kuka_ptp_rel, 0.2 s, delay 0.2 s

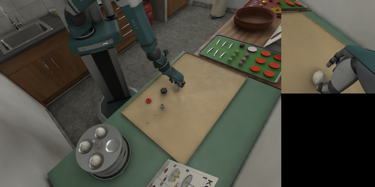R joints -48 52 107 -17 17, 425 442 50, -10 14 -98, 82 57 0, 31, tips 15 15 124, 15 79 125, 6 43 74. Torso joints 731. Camera 932 201 705, -61 3 -79, 23 96 -14

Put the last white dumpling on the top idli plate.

PTP_REL {A1 -0.01, A2 0.79, A3 -0.47, A4 -0.31, A5 0.01}
GRIP(31.7)
